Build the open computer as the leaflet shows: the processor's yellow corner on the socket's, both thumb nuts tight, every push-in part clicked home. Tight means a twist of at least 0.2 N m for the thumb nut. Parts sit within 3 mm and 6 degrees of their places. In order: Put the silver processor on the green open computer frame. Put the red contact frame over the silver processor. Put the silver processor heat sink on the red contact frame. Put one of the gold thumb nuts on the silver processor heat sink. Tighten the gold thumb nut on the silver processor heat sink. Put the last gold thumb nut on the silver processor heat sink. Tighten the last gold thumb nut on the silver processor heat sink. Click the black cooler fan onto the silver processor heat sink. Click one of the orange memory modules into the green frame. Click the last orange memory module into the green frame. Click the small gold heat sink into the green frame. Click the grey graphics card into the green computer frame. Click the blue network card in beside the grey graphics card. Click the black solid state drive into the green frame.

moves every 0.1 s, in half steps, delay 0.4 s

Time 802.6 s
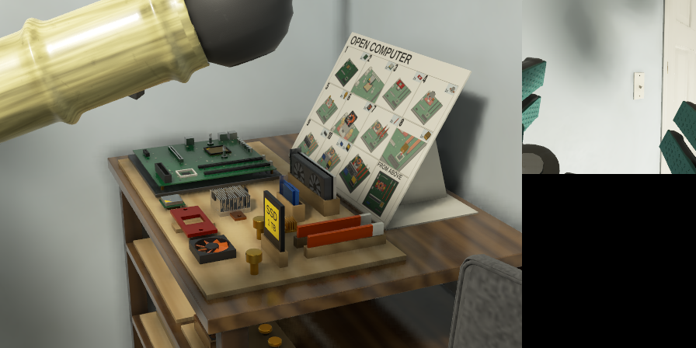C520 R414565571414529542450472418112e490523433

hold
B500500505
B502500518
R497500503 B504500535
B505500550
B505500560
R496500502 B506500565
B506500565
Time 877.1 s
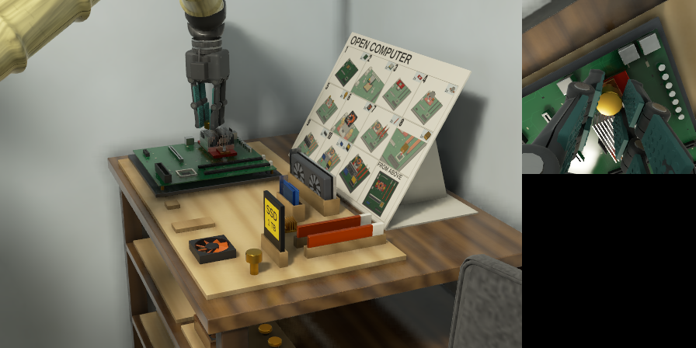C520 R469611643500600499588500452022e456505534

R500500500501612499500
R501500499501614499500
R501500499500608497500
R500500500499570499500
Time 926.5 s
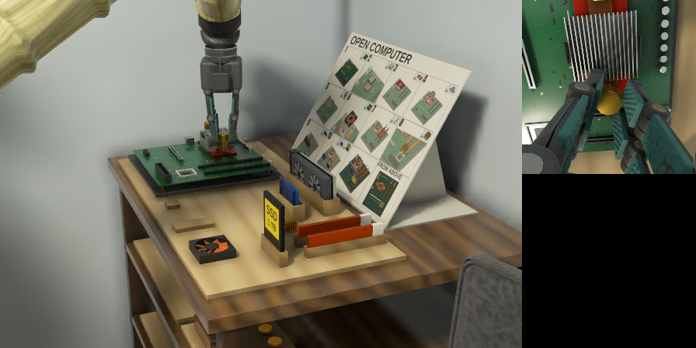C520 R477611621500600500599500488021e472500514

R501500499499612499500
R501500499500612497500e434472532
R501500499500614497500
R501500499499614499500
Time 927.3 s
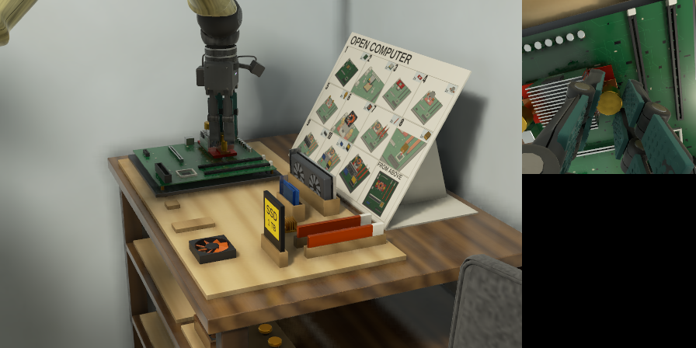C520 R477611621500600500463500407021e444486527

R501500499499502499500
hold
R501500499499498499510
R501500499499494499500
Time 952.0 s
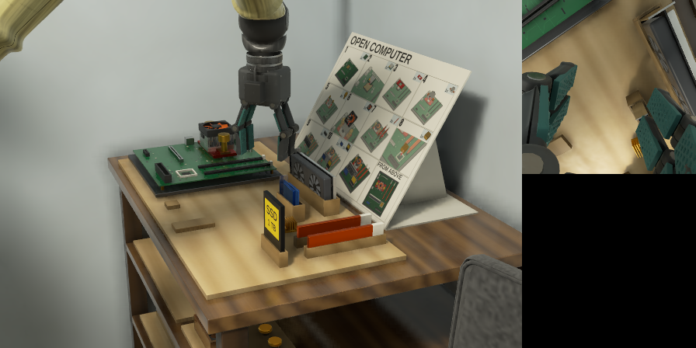C520 R500606574500600501587501451070e475481480

R548508400499546499500e493484446
R541510413499540499500
R532512431499532499500
R520518456497520500500
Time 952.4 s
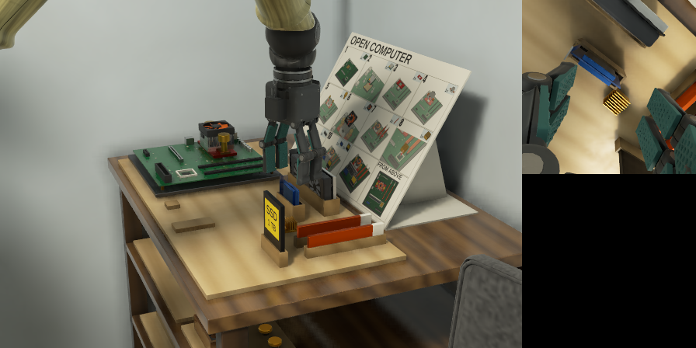C520 R511607550499600500563500423070e475477465

R512520476497510500500
R507514490499504499500
R500504497
R497498500
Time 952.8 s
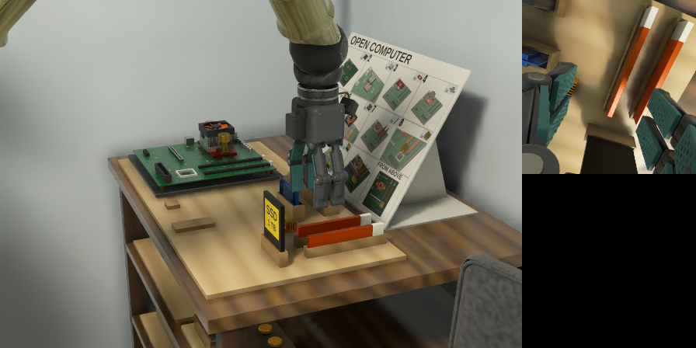C520 R519610533500600500539500408070e474474455

hold
hold
R500500500500500500460
R500500500500500500460
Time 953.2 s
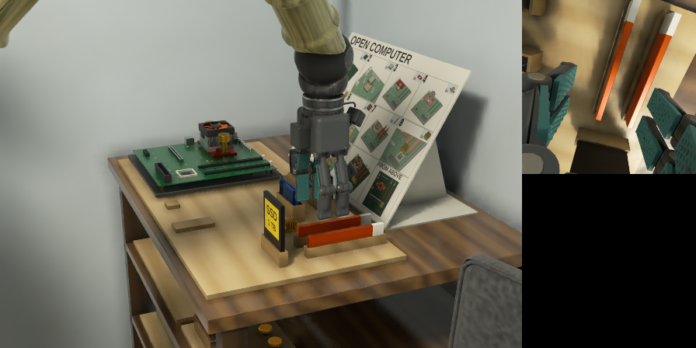C520 R520613530500600499537500407070e475474455

R499498501500500500460
R499498501500500500467
hold
hold
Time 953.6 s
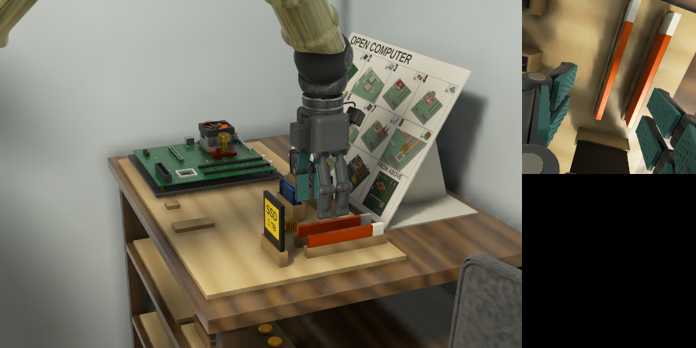C520 R520613530500600499537500407064e475474455

hold
R510506504
R529514513
R532524516
R520534511e524528512
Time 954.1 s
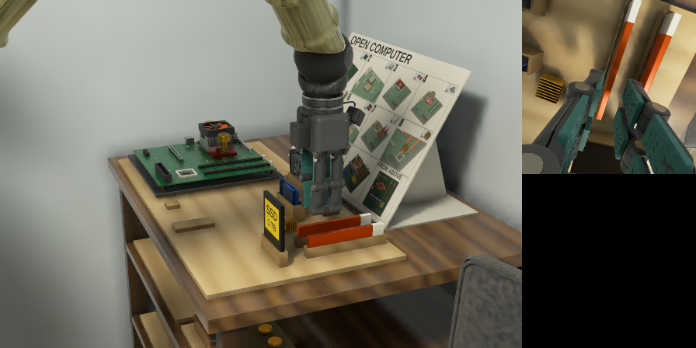C520 R520613531500600499537500407022e475474455

R507536504e520524511
R501532501
R500522500
hold
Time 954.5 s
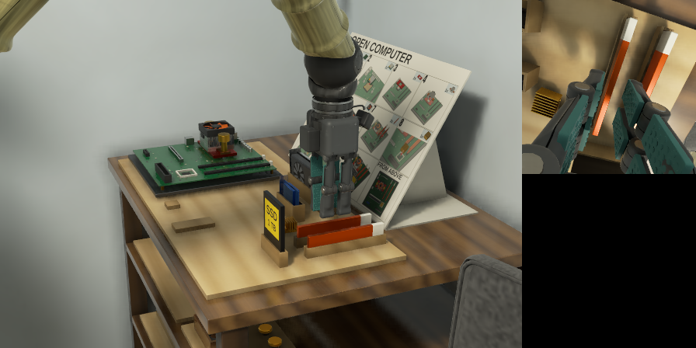C520 R525617533499600499537499407022e479480458

hold
hold
R499500501
hold
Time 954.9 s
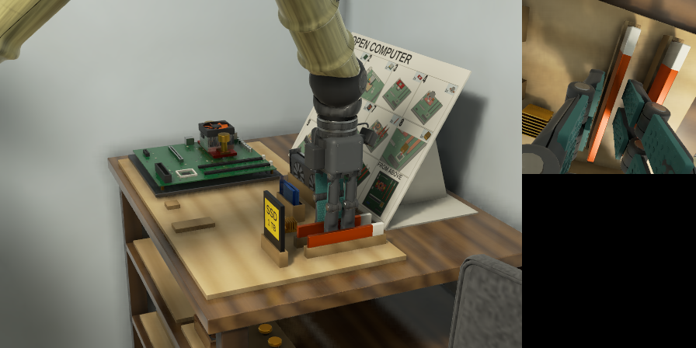C520 R526623533500600499537499407022e481482460

R497500503
hold
hold
hold
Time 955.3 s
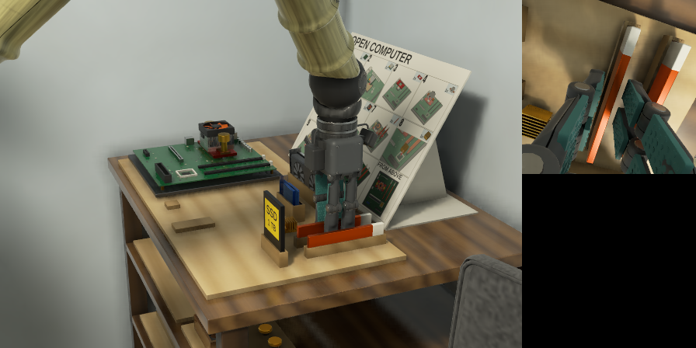C520 R526623533500600499537500407022e481482460

R500498500500500500479
hold
hold
R499500501
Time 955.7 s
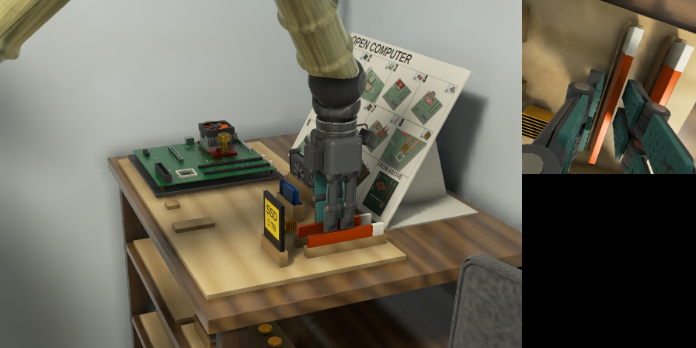C520 R526623534500600499537500407022e481482460

hold
hold
R499496501
R499476501
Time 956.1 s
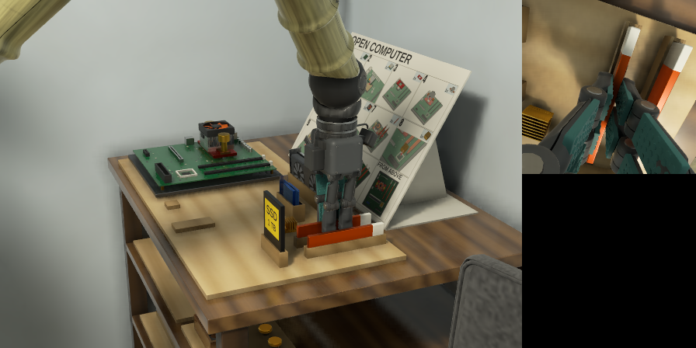C520 R526623533500600499536500407007e481482460

R496452504
R489424517
R478412535e470466488
R464418562
R451438586500500500500
